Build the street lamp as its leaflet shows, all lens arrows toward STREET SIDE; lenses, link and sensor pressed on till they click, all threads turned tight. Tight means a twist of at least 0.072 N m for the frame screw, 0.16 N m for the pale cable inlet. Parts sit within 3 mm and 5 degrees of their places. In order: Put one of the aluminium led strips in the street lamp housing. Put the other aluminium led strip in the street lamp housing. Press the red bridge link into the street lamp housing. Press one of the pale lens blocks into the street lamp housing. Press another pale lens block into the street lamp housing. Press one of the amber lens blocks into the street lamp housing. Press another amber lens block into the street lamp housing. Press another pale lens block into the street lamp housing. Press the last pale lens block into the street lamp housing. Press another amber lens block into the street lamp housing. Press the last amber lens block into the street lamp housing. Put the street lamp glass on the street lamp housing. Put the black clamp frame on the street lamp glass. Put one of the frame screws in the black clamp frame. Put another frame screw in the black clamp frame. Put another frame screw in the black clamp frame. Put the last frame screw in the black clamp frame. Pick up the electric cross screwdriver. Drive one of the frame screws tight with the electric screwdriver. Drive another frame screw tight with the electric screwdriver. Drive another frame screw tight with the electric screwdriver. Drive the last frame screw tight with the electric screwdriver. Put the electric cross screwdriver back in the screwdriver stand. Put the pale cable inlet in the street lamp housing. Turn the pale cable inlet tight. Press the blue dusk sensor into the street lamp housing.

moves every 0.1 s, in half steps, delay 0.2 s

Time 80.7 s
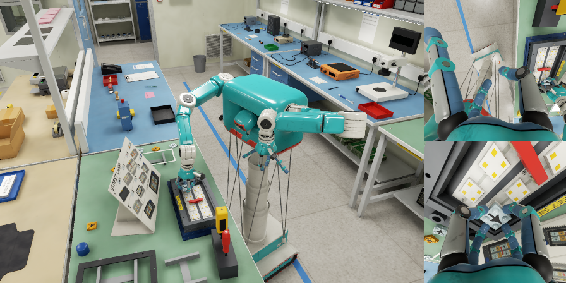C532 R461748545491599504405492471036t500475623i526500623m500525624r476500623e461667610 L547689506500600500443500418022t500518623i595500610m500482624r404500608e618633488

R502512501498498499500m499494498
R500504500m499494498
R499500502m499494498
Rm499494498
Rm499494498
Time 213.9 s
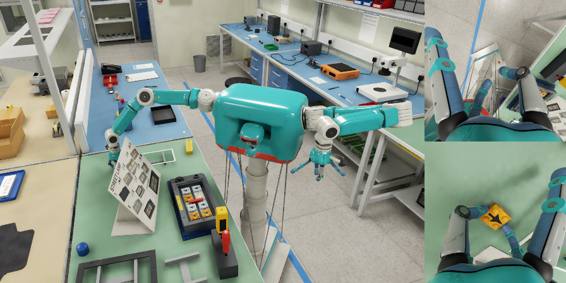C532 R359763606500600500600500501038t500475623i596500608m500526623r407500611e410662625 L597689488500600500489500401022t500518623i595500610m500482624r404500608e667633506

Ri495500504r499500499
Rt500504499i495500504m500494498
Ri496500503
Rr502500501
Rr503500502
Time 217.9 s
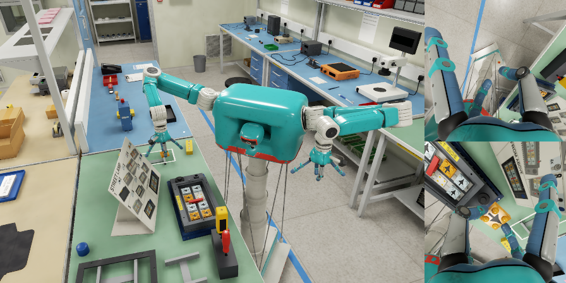C532 R435711567503600496466504594036t500475623i587500616m500525623r413500616e416640637 L597689489500600500489500401022t500518623i595500610m500482624r404500608e667633506

R592534430498426496500
R593534432499424498500
R592536434499424498500e523522361
R591540435498424496500
R584550440498422496500
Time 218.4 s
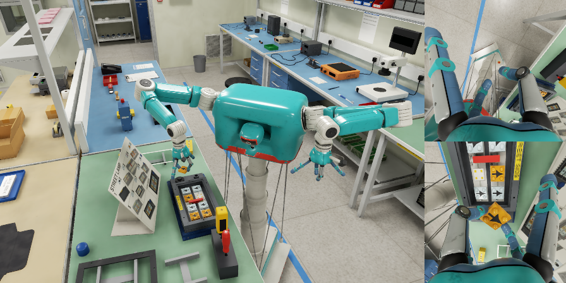C532 R462722546507600500410507543036t500475623i587500616m500525623r413500616e413643601 L597689488500600500489500401022t500518623i595500610m500482624r404500608e667633506

R557574463501422497500
R526594485501428497500
R508588498499452498500
R501564502497478499500e509540482
R499532503e506514490
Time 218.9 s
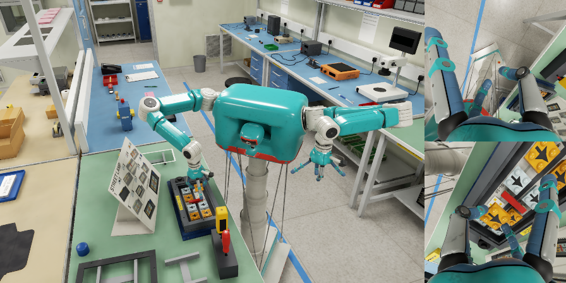C532 R477741535508599506403509477036t500475623i587500616m500525623r413500616e422655574 L597689488500600500489500401022t500518623i595500610m500482624r404500608e667633506

R501508502500498500500e501502497
Re500502500
hold
R501500502
R500508504
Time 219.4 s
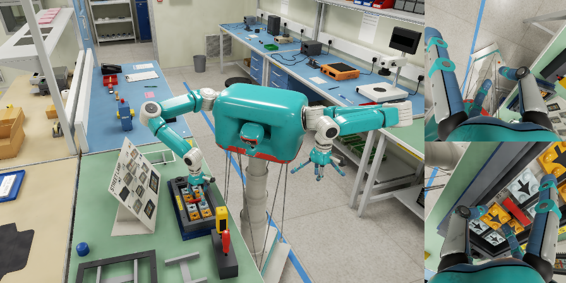C532 R477748535508599506405509471036t500475623i587500616m500525623r413500616e423660572 L597689488500600500489500401022t500518623i595500610m500482624r404500608e667633506

R501518506
R500518504
R502514504
hold
R504500503
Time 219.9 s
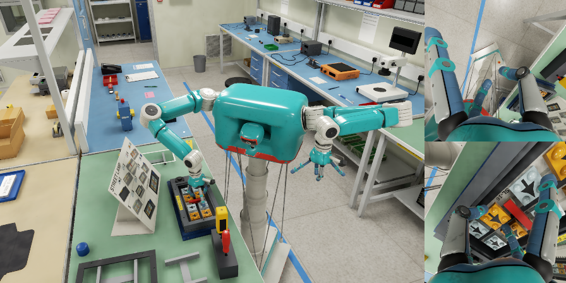C532 R477751536508599506405509471036t500475623i587500616m500525623r413500616e423663571 L597689488500600500489500401022t500518623i595500610m500482624r404500608e667633506

hold
hold
hold
hold
hold
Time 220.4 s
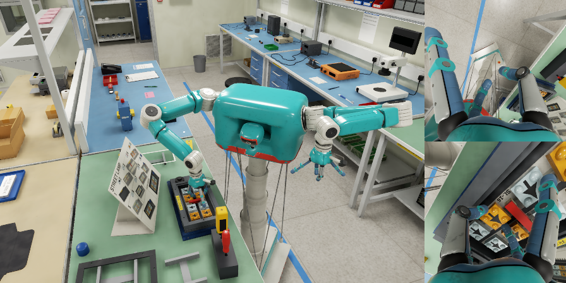C532 R477752536508599506405509471036t500475623i587500616m500525623r413500616e423663571 L597689488500600500489500401022t500518623i595500610m500482624r404500608e667633506

R501498502
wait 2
Rt500502499m500498499
Rt500499500m500499500
Rt500498500m500501500
R501496502t500497500m500503500
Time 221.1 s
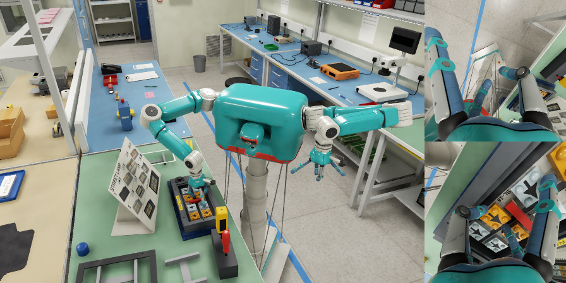C532 R477752536508599506405509471037t500475623i587500616m500525623r413500616e423663571 L597689488500600500489500401022t500518623i595500610m500482624r404500608e667633506

Rt500497500m500503500
Ri502500499r498500498
R501498502i505500496r494500496
hold
R501496502m500502500
R500490500i501500499
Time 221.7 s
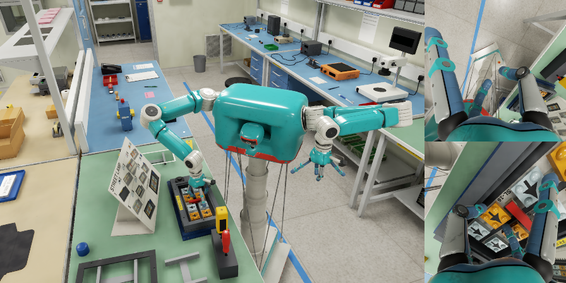C532 R477752537508599506405509471043t500472623i590500614m500528623r412500615e423663571 L597689488500600500489500401022t500518623i595500610m500482624r404500608e667633506

R501484502496500504500t500509500i507500494m500492500r496500497
R505482502488500512500t500504499m500497499
R506486504487500515500t500508497i506500495m500488496r499500499
Rt500505500i505500496m500495500r498500498
R501498502t500503501m500497501r498500498
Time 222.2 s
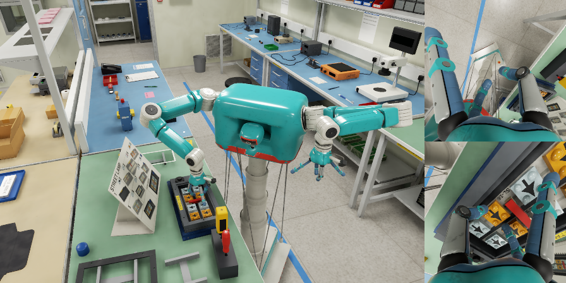C532 R478750537504600502404504471035t500477623i591500613m500525623r405500610e423661571 L597689488500600500489500401022t500518623i595500610m500482624r404500608e667633506

R500502500t500502501m500499502
R501502502t500503501i502500498m500497501
R501502502t500504498m500495498r498500498
Rt500510495i498500501m500485493r501500500
Rt500503499i501500499m500496499r498500498
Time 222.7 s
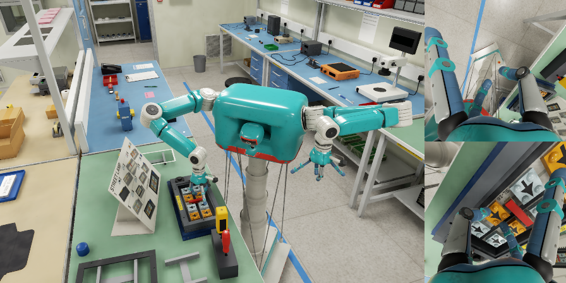C532 R478750537500600500404500471025t500481623i596500609m500520623r406500611e424661570 L597689488500600500489500401022t500518623i595500610m500482624r404500608e667633506

Rt500506498i500500499m500490496r499500499
Rt500509496i499500501m500487493r501500500
Rt500498501i503500497m500501501r496500496
R501502502t500493504i502500498m500509505
R501506502i503500497r492500493
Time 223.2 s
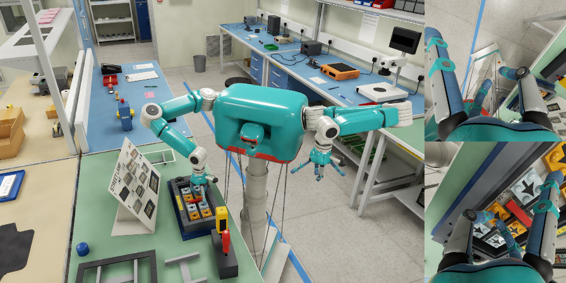C532 R478750537500600500404500471007t500489620i592500612m500509620r408500612e424662570 L597689488500600500489500401022t500518623i595500610m500482624r404500608e667633506

R501510502i502500498
R500512500
R498516501t500498500m500503501r497500498
R498516501t500498501
Rm500504502
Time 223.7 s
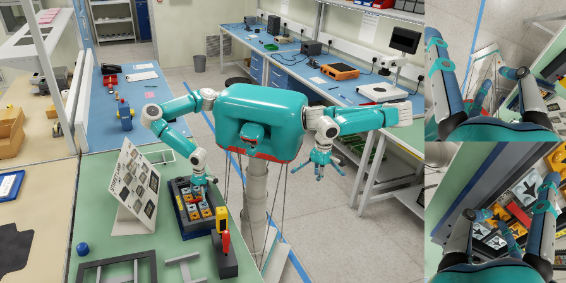C532 R478751537500600499404500471015t500485622i591500613m500514622r404500609e424663570 L597689489500600500489500401022t500518623i595500610m500482624r404500608e667633506

Rt500497502
Rt500500501i506500495m500499500r501500501
R498514501t500504499i503500497m500492497r504500504
Rt500508496i499500500m500487493r505500504
R499494498t500506497i498500501m500489495
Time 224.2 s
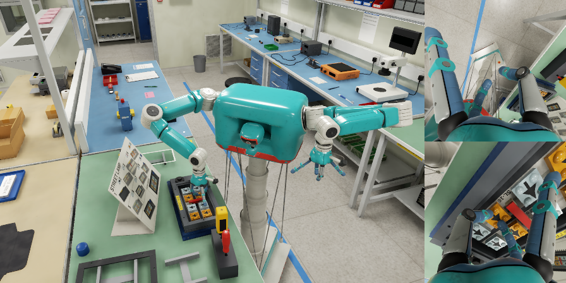C532 R478752537500600499404500471015t500486622i592500612m500514622r404500608e424663570 L597689489500600500489500401022t500518623i595500610m500482624r404500608e667633506

R497484499t500499501i501500499m500499500r501500500
R501474502t500491504i504500497m500511505r496500497
R502468504t500490504i505500496m500514506
R501464502
R500464500t500496501r499500499
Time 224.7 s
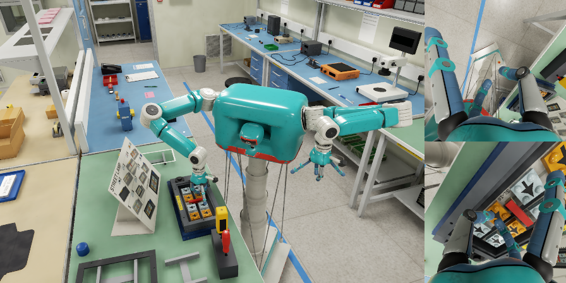C532 R478749537500600500404500471009t500487621i593500611m500510620r406500610e424661570 L597689488500600500489500401022t500518623i595500610m500482624r404500608e667633506

R500472500
R501484502
hold
Rr498500498
R500498500
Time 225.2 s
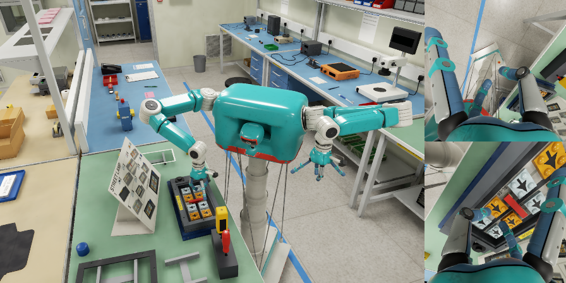C532 R478742537500600500404500471023t500481623i596500609m500518623r405500610e423657571 L597689488500600500489500401022t500518623i595500610m500482624r404500608e667633506

Rt500497501i499500501m500503501r499500499
Rt500485505i494500505m500516505r504500504
Rt500469505i486500510m500535505r513500509
Rt500454500i480500512m500547500r519500511
Rt500462497i482500511m500541496r518500510
Rt500474494i488500506
Rt500489496
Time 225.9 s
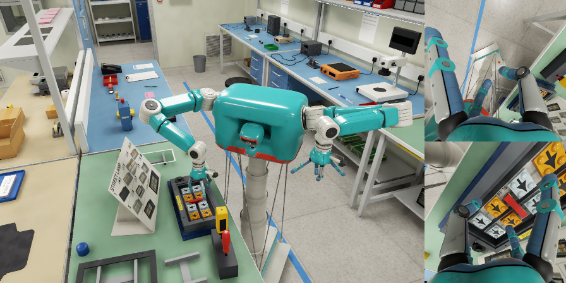C532 R478742537500600500404500471080t500453628i585500617m500546629r416500617e423657571 L597689488500600500489500401022t500518623i595500610m500482624r404500608e667633506

hold
Rm500502499
hold
R487490506500504500500t500511500i491500500m500492499r509500500
R466476517500512500500t500513501i488500500m500488500r512500500
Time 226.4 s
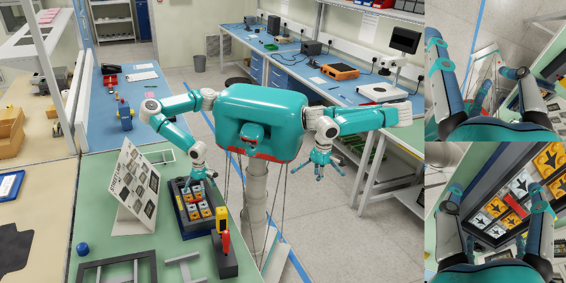C532 R478742537500600500404500471126t500427623i573500623m500572624r427500623e423657571 L597689488500600500489500401022t500518623i595500610m500482624r404500608e667633506

R436472529500518500500t500512500i488500500r511500500
R409484541500522500500t500508499i489500499m500489499r510500499
R395496550500524500500t500506500i489500500m500489500r510500500e458478605
R392498551500524500500t500505500i488500500m500489500r511500500
R409506541500522500500t500505500i488500500m500488500r511500500
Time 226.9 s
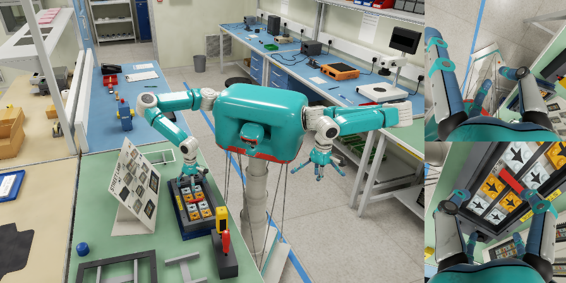C532 R465739542500600500402500482105t500441623i559500623m500560623r440500624e416653585 L597689488500600500489500401022t500518623i595500610m500482624r404500608e667633506

R436522529500518500500t500506500i488500500m500489500r511500500
R464524518501512502500t500507500i488500500m500488500r511500500
Rt500508500i488500500m500488500r512500500
Rt500509500i488500500m500488500r512500500
Rt500508500i490500500m500489500r512500500
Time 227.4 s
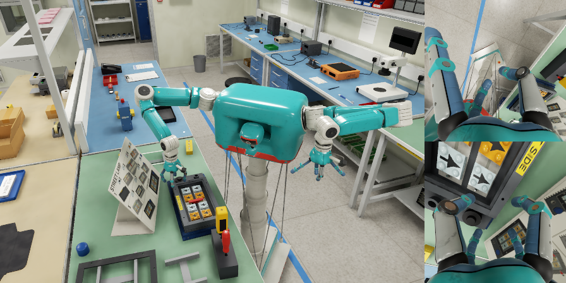C532 R445742551501600499400501500082t500449623i544500623m500545623r454500623e411652604 L597689489500600500489500401022t500518623i595500610m500482624r404500608e667633506

R500498500t500512500i495500500m500494500r506500500
Rt500512500i496500500m500496500r505500500
Rt500506500i498500500 B496500498
Rt500504498i490500497m500490497r511500497 B485500493
R503496505t500504500i499500500m500499500r501500500 B472500486
